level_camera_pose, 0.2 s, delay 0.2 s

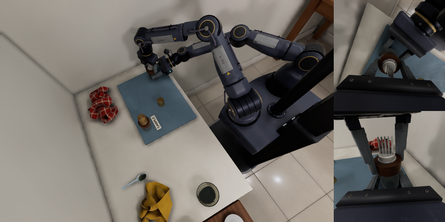R -170 823 663, -89 29 -34, -36 0 93, 51. L -169 775 663, 0 100 0, 81 0 -59, 59. Base. Camera 1667, -8 90 44, 100 9 0
R457706416411529466464500593051 L458694416500600500581500441059 B500500500

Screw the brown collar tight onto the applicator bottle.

R457706416411529465464500593040 L458694416501600501505501400050
